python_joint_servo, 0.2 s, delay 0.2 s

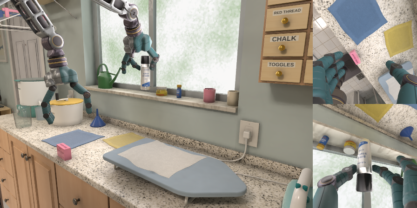R joints -49 69 -59 60 54 40 -121, 1003 199 440, 60 26 -76, -41 91 -1, 50, tips 0 -41 232, 37 125 232, 0 36 234, -37 124 232. L joints -2 23 -19 122 -15 25 147, 580 322 217, 13 -7 -99, 86 -50 14, 155, tips 0 93 232, 37 -90 234, 0 -90 234, -37 -90 235. Torso joints 237. Camera 34 -709 485, 75 63 -20, 65 -76 0
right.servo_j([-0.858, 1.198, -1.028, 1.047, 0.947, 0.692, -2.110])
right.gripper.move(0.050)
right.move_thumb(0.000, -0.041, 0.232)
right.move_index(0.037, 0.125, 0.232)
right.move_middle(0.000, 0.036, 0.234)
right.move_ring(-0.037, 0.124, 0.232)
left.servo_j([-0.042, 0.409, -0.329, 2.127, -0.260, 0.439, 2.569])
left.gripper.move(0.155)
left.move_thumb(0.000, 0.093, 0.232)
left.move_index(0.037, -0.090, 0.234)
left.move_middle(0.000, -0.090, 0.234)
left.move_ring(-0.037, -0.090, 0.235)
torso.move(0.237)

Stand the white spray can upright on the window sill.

right.servo_j([-0.719, 1.360, -1.059, 0.667, 0.922, 0.782, -1.918])
right.gripper.move(0.035)
right.move_thumb(0.000, -0.029, 0.229)
right.move_middle(0.000, 0.017, 0.228)
left.servo_j([-0.042, 0.407, -0.329, 2.126, -0.259, 0.445, 2.569])
left.gripper.move(0.156)
left.move_thumb(0.000, 0.094, 0.232)
left.move_index(0.037, -0.091, 0.234)
left.move_middle(0.000, -0.091, 0.234)
left.move_ring(-0.037, -0.091, 0.235)
torso.move(0.236)
